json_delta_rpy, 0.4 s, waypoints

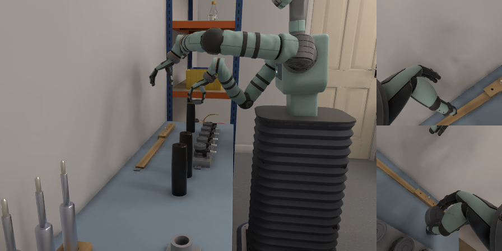R 463 -98 196, 1 1 -100, 99 -14 0, 41, tips 13 13 104, 18 67 105, 3 68 105. L 609 40 293, 0 0 -100, -99 -12 0, 70, tips 13 2 105, 18 -80 105, 4 -81 106. Base. Camera 285 1375 451, 14 -96 -25, -99 -15 1

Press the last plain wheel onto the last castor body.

{"right": {"position": {"x": -38.0, "y": -86.0, "z": -14.6}, "rotation": {"roll": -0.3, "pitch": 0.6, "yaw": 28.9}, "grip": 0.33, "thumb": {"thumb_x": 2.9, "thumb_y": 34.8, "thumb_z": -12.0}, "index": {"index_x": -0.4, "index_y": -24.5, "index_z": -6.5}, "middle": {"middle_x": 0.7, "middle_y": -15.9, "middle_z": -4.0}}, "left": {"position": {"x": 0.1, "y": -2.5, "z": 0.2}, "rotation": {"roll": 0.2, "pitch": 0.0, "yaw": 0.0}, "grip": 0.87, "thumb": {"thumb_x": -0.1, "thumb_y": 0.0, "thumb_z": 0.0}, "index": {"index_x": 0.0, "index_y": -0.1, "index_z": 0.0}, "middle": {"middle_x": 0.0, "middle_y": -0.1, "middle_z": 0.0}}}
